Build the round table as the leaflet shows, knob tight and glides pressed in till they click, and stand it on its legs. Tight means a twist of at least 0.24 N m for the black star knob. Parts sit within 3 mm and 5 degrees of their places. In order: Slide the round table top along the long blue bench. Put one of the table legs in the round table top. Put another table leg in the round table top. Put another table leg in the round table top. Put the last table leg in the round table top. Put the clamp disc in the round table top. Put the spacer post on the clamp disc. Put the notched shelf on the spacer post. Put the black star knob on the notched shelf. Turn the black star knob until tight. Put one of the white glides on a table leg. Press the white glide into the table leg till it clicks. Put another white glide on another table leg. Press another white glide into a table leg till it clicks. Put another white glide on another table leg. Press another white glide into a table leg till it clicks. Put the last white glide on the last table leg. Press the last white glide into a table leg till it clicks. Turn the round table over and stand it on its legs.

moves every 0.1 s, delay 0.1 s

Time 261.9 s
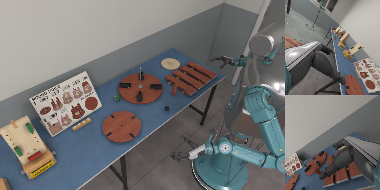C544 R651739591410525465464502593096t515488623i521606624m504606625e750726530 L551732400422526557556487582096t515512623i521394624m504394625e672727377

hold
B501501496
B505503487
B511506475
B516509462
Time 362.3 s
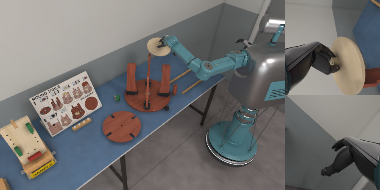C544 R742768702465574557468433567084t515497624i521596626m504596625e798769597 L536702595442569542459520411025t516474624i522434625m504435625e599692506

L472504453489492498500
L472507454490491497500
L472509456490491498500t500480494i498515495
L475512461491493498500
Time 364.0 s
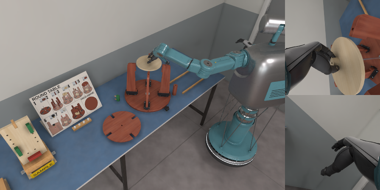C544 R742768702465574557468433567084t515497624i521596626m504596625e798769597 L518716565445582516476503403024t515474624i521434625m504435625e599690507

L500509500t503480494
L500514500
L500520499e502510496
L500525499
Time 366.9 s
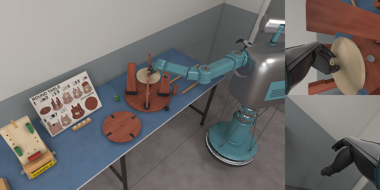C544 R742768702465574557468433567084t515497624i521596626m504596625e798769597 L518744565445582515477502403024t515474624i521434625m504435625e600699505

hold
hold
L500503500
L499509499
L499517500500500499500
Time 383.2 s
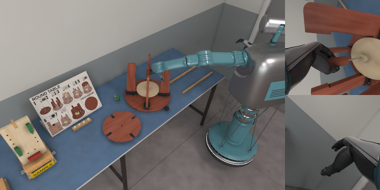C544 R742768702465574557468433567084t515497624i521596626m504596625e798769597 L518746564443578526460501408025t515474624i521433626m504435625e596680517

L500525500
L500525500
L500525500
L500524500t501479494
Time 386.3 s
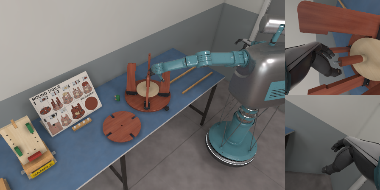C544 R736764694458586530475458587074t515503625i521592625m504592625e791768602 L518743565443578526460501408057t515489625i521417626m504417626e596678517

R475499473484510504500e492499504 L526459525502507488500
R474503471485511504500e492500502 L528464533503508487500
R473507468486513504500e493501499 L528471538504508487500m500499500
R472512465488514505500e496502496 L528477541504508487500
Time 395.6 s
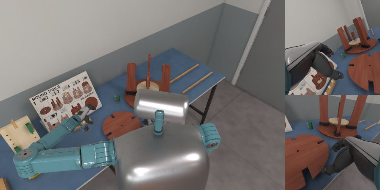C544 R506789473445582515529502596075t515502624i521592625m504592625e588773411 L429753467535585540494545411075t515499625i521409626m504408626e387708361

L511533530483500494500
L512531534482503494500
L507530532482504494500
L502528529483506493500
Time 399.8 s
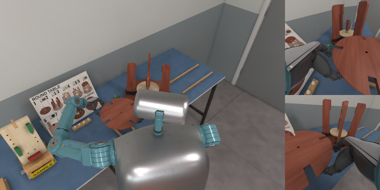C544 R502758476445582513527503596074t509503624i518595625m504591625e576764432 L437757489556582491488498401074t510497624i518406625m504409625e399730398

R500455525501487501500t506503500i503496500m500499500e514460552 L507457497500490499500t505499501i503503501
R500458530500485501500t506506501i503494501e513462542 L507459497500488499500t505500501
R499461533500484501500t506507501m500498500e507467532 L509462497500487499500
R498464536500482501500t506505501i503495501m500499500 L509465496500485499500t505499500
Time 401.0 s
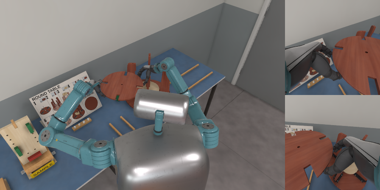C544 R502715519450582473458504591074t509503624i518595625m504591625e576717467 L444715487549582530555498416074t510498624i518407625m504409625e396714403

R494495501501497501500i503497500m500501500 Lt505499501
L505498500500501500500i503502501
L505499501
Rt506501501
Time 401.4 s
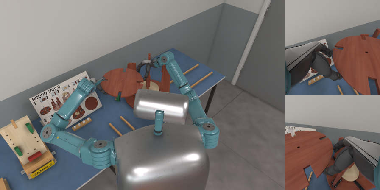C544 R502714521450582472455503589075t509502624i518594625m504591625e575715467 L445714487548582531558497418075t510498624i518407625m504409625e396714404

R496499496 Lt505500500 B501499500
Lt505499500 B504495500
Ri503497501 Lt505498501i503503501 B511488500
Rt506503500i503496501m500499500 Lt505499501 B519479500
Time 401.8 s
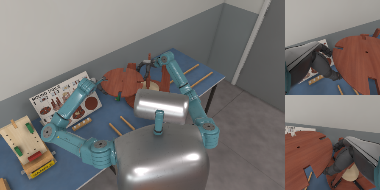C544 R503713522450582473455503589076t509502624i518594625m504591625e577715470 L445714488547582531558498418075t510497624i518406625m504409625e398713406

Rt506504500 B526471500
Rt506505501i503495501 Lt506499500 B532464500
Rt506503501i503496501 Lt506495500i503505500m500501500 B537458501
Rt506502501 B541454501
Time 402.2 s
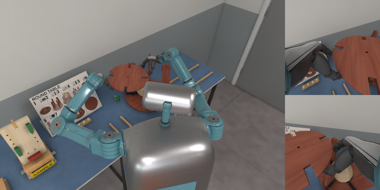C544 R514713537450582473455503589074t509503624i518594625m504591625e589715486 L456714503547582531558498419074t510497624i518407625m504409625e410713423

Rt506501501i503497501 Lt505496501 B543452500
Rm500501500 Lt505498501i503504501 B543452500
Lt505499501m500499500 B542453500
Rt506502500i503496500 Lt505499501i503503501 B539456500
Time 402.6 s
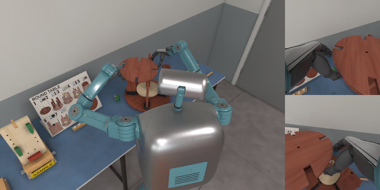C544 R531714560450582472455503589075t509502624i518594625m504591625e606715509 L473714526547582531558497419073t510497624i518406625m504410625e427713445

Rt506505500i503494500m500499500 Lt505500501 B535460501
Rt506506501i503494501m500498500 B530466501
Rt506505501i503495501m500499500 Lt506499500 B524473500
Rt506503501i503496501 Lt506496501i503505501m500501500 B517481500
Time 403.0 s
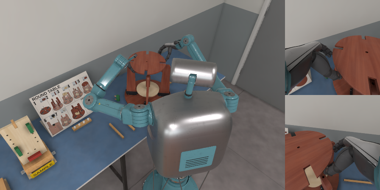C544 R544714579450582472455503589074t509503624i518594625m504590625e618715525 L487714544547583531558497419075t510497624i518407625m504409625e440713462

Rt506502501m500501500 Lt506494501i503506501 B510490500
Rt506501501i503497501 Lt505496501i503505501
Rt506501501 Lt505498500
Li503504500
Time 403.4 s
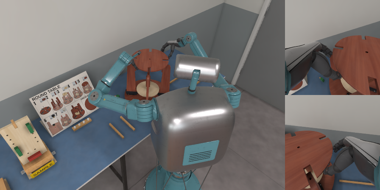C544 R547714583450582472455503589075t509503624i518594625m504591625e620715528 L489714548547583531558497419073t510496624i518407625m504410625e441713465

hold
Rt506504500i503495500m500499500 Lt505498501m500499500
Rt506505500i503494500 Lt505499501i503503501
Rt506505501
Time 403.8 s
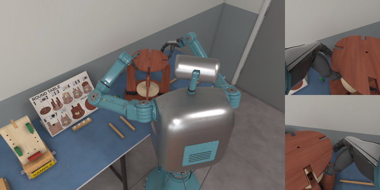C544 R547714583450582472455503589074t509503624i518594625m504590625e620715528 L489714548547582531558497419074t510497624i518407625m504409625e441713465

Rt506503501i503495501 Lt506500500
Rt506502501i503496501m500501500 Li503503501
Lt506499500
R495500496t506501501i503497501
R494504494 L503504499
R492509492 L502510496500501499500t505500501
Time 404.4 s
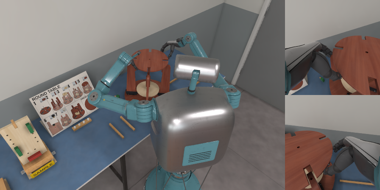C544 R546714582450582472455503589075t509502624i518594625m504591625e620716528 L489714548547582531558498419074t510497624i518406625m504409625e441714464

R492512493 L502512497i503502500
R494512495t506503500i503496500 L503511499
R496508496t506504500 L505507501
Rt506504501i502496501 L505503501
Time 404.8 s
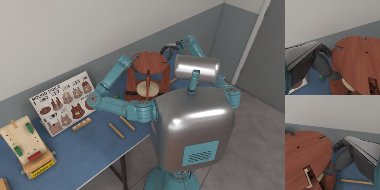C544 R546719581451582472455503589075t509502624i519594624m504591625e621719527 L489719547547582531558497419075t510498624i518407625m504409625e440716461

Rt506503501
R495499496t506502501i502496501
hold
R495500497499498500500t506501500i503497500 L505500501
R496502497498498500500 L505501502500501499500
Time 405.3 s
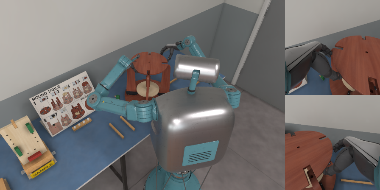C544 R546719581451582472454503589075t509502624i518594625m504591625e621719527 L489719547547582531558497419075t510498624i518407625m504409625e440716461

R496503497t506501501 L505503502499501498500
R496504497 L505504502
R495504497499499500500m500501500 L505504501
R495504496 L504504501
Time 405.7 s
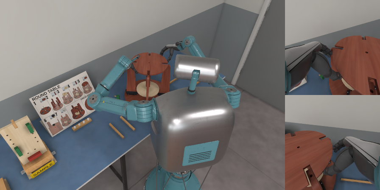C544 R546721582451582470454505589076t509502624i519594624m504591625e620719527 L489721547548582530558495419075t510498624i518406625m504409625e440716461

R495504496 L504504501
R496504496 L505504501
R496503496 L505503501
hold
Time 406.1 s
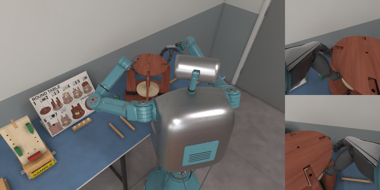C544 R546723582452582470454505589076t509502624i519594624m504592625e621720527 L489723547548582530558495419075t509498624i518406625m504409625e440717461

hold
hold
R495504497 L504504502
R495509497 L504510502
R495516497t506501500 L504517501
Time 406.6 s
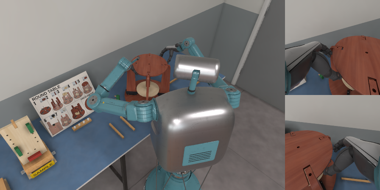C544 R546724582452582470454505589076t509502624i519594624m504592625e621721527 L489724547548582530558495419075t509498624i518406625m504409625e440718460

R495520496 L504520501
R495523496 L505523501
R495524496 L505524501
R495524496 L505525501
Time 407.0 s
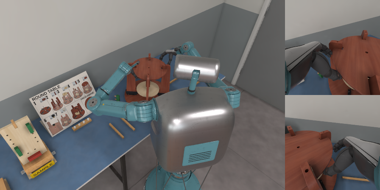C544 R546733582452582470454505589076t509502623i519594624m504592625e622726525 L489733547548582530558495419075t510498624i518406625m504409625e440721458

R495524496 L504524501
R495520496 L504519501
R496515496 L505515501
R496510496 L505511501
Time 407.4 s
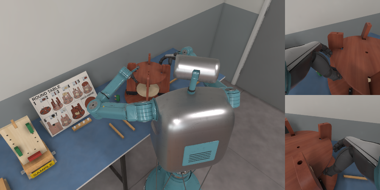C544 R546743582452582470454505589076t510502623i519594624m504592625e623732523 L489743547548582530558495419075t510498624i518406625m504409625e440725454

R495508496 L504509502
R495508496 L504507502
R495508496 L504507501
L505504501
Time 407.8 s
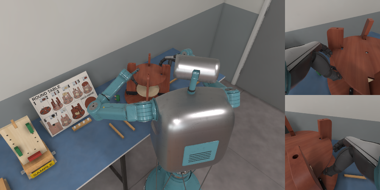C544 R546747582452582470454505589076t510502623i519594624m504592625e623733522 L489747547548582530558495419075t510498624i518406625m504409625e440726453

hold
R495499497
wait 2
R495499496
R495501496500498502500 L505500501501501500500
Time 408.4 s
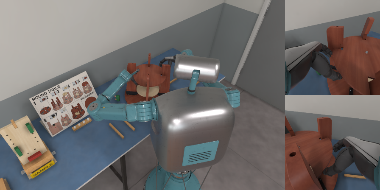C544 R546747582452582470454505589076t510502623i519594624m504592625e623734522 L489747547548582530558495419075t510498624i518406625m504409625e440727453

R495502496 L505502501
R495504497 L505504501
R495504496500499501500 L504504501
R495505496 L504505502
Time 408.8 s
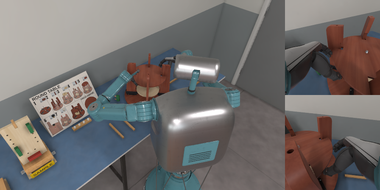C544 R546749582451582470454505589076t510502624i519594624m504592625e623734521 L489748547548583530558496419075t510498624i518406625m504409625e441727453

R495503496 L505503502
L505501501
hold
hold
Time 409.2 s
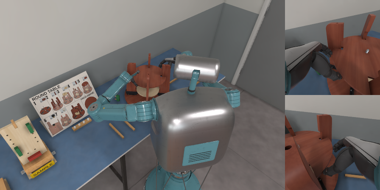C544 R546750582451582470454504589076t510502623i519594624m504592625e623735521 L489750547548582530558496419075t510498624i518406625m504409625e441728453

hold
R498500498i502498501 L501499499i502502501m500499500
R502500500t505499501i502499501m500501500 L497499497t505501500i502501501m500498500
R505499502t505498501i502501501m500503500 L494499496t505503500i502499501m500497500e495493493
R507498504t503498500 L491497494t503498500i502504500m500503500
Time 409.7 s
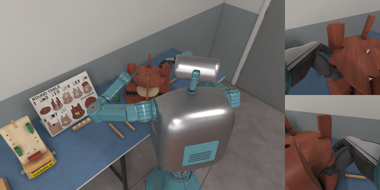C544 R547750582451582470453504588077t513501624i520594625m504592625e623735521 L488750546548582530558496419076t513498624i520406625m504408625e440727451

R512495508t501498500 L488490490500501501500t501492500i501509500m500510500
R518489510501501500500 L487481486501502502500t500489500i500511500m500511500
R525478509505503501500 L498466483502505504500t500493500i500503500m500502500
R530469507510506502500 L512455481502509506500t501481498i500511499m500505499
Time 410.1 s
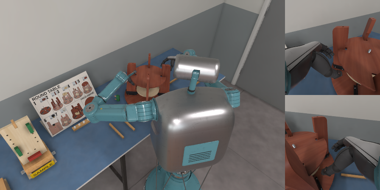C544 R552747585450582471454503589081t515498624i521595626m504594625e625734522 L483744541548583530556498417059t515491624i521416626m504416625e437722446

R534463503513508503500 L523451481502512508500t500498500i500503500m500502500
R535462499514509503500 L528454481502513508500t501493500i500506500m500505500
R534461497515509504500 L533457482503514508500t500507500i500497500m500500501
R534462495515509504500 L537461483503516509500t500505500i500498500
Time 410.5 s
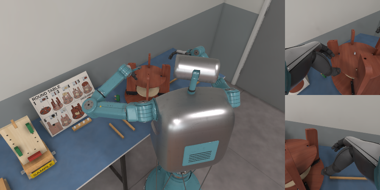C544 R568729587444583497467481592081t515498624i521595626m504594625e641735519 L495722532542587525539508408047t515483624i521421625m504420625e436715451

R534462494514509504500 L542468487503517509500m500499500
R533463493514509503500 L545476491503517509500e515488539
R533464492514510503500 L548486495502517509500
R531466491514509503500 L549495497502517510500
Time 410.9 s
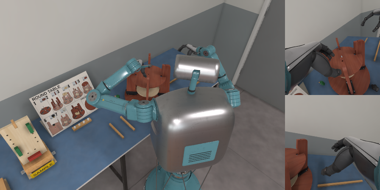C544 R582713585441578522481460590081t515498624i521595626m504594625e652736515 L513712528535592519514515402054t515488624i521419625m504419625e442710467

R519479494509505502500 L549506498502517510500
R507493498503502501500 L548515497502517510500
L546525496501517510500
L544533496500516510500
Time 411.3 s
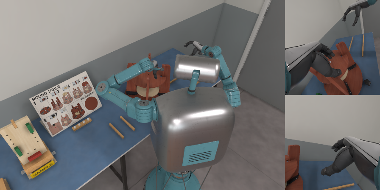C544 R587708584441574531487453587081t515498624i521595626m504594625e655737513 L530716527526595515490518402054t515488624i521419625m504419625e451710479

L539541495499515509500
L533546496499513508500
R499500500 L526550496499511508500
L520553497498510507500e512522501
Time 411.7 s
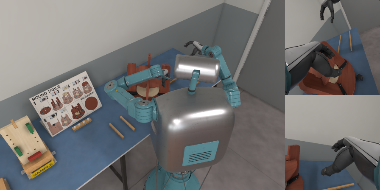C544 R587708584441574531487453587081t515498624i521595626m504594625e655737513 L546737524514599509466513407054t515488624i521419625m504419625e463719488

L515555498497508506500e509522498
L512555499497507506500e508523496
L510556499497506506500e508524495
L508555499498505505500e508523493
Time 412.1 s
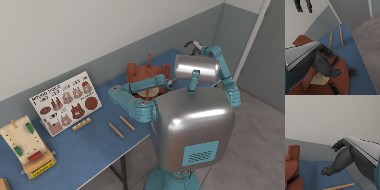C544 R587708584441574531487453587081t515498624i521595626m504594625e655737513 L552760524506600503456505411054t515488624i521419625m504419625e467729487

L506553498498504504500e507522492
L505550499498504503500e506520492
L503547499499502502500e505519491
L501541500500501501500
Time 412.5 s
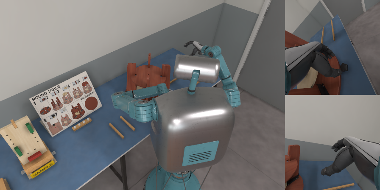C544 R587708584441574531487453587081t515498624i521595626m504594625e655737513 L554779523501600500451501413054t515488624i521419625m504419625e469735485

L500525500
L499509500500500500500
hold
hold
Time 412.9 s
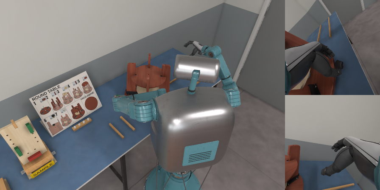C544 R587708584441574531487453587081t515498624i521595626m504594625e655737513 L554788523500600500451500413054t515488624i521419625m504419625e470740482

hold
L500508500
L500515500
L500517500
L500514500
